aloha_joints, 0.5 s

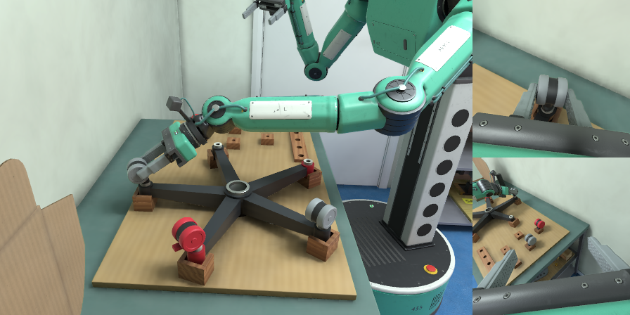R joints 12 29 22 140 -115 91 -9, 487 -301 342, 75 49 -46, 57 -82 6, 110. L joints 59 26 -59 54 20 -35 -133, 920 305 120, 86 6 -51, 7 -100 0, 43. Torso joints 664. Base. Camera 883 1048 537, -20 -85 -48, -97 23 1
[1.032, 0.460, -1.037, 0.945, 0.343, -0.618, -2.318, 0.39, 0.216, 0.512, 0.387, 2.450, -2.010, 1.592, -0.151, 1.00, 0.664, 0.000, 0.000, 0.000]

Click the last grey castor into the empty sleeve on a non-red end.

[1.041, 0.467, -1.040, 0.958, 0.369, -0.638, -2.332, 0.49, 0.216, 0.513, 0.388, 2.452, -2.009, 1.593, -0.150, 1.00, 0.664, 0.000, 0.000, -0.001]
